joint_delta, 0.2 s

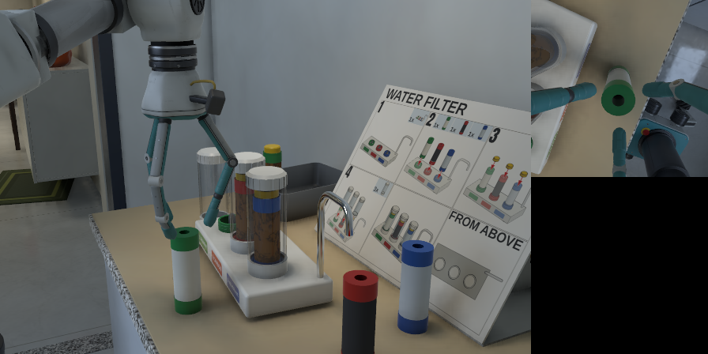R joints 122 88 -93 142 108 -103 -118, 373 -360 131, 0 0 -100, -99 11 0, 55, tips 0 -34 199, 29 17 199, -29 17 199. Torso joints 264. Base. Camera 236 -1075 409, 32 90 -29, 94 -34 -1

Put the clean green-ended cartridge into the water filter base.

R480504488507474519497492t500504500i496498500m504498500 B500500500
